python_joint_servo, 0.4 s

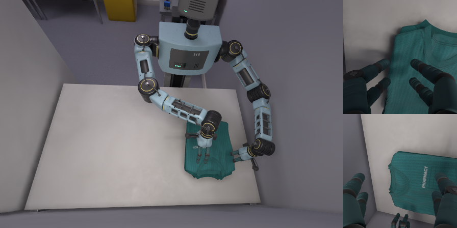R joints 89 -3 -78 60 69 -92 -119, 570 59 252, 26 0 -97, -97 0 -26, 112, tips 19 -66 131, 19 66 131, -19 66 131, -19 -66 131. L joints 65 39 -55 63 -110 94 -63, 589 304 136, 2 -11 -99, 17 -98 11, 33, tips 19 25 131, 19 -24 131, -19 -24 131, -19 25 131. Torso joints 729. Base. Camera 767 -158 1056, -43 9 -90, 1 100 9
right.servo_j([1.552, -0.054, -1.362, 1.040, 1.209, -1.613, -2.083])
right.gripper.move(0.112)
right.move_thumb(0.019, -0.066, 0.131)
right.move_index(0.019, 0.066, 0.131)
right.move_middle(-0.019, 0.066, 0.131)
right.move_ring(-0.019, -0.066, 0.131)
left.servo_j([1.126, 0.676, -0.955, 1.104, -1.928, 1.634, -1.094])
left.gripper.move(0.033)
left.move_thumb(0.019, 0.025, 0.131)
left.move_index(0.019, -0.024, 0.131)
left.move_middle(-0.019, -0.024, 0.131)
left.move_ring(-0.019, 0.025, 0.131)
torso.move(0.729)
base.move(0.000, 0.000, 0.000)

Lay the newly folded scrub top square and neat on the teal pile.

right.move_ring(-0.019, -0.065, 0.131)
left.servo_j([1.111, 0.631, -0.992, 0.986, -1.932, 1.570, -1.324])
left.move_thumb(0.019, 0.025, 0.132)
left.move_middle(-0.019, -0.025, 0.131)
left.move_ring(-0.019, 0.024, 0.132)
